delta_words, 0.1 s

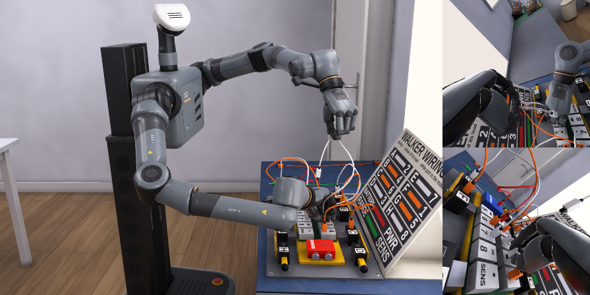R 262 557 1061, 40 90 16, 48 -35 80, 0, tips 14 42 122, 25 61 126, 6 51 123, -13 50 121. L 298 331 1085, 0 100 0, -29 0 96, 0, tips 18 -39 108, 24 -50 109, 6 -45 63, -14 -43 56. Base. Camera 623, -1 30 95, 100 5 0

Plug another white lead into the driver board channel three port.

R down 4 cw 1t507527487i498477490m500494497r500500500 L right 0 open 1t501489494i499511493m500500500r500501500 B500500500
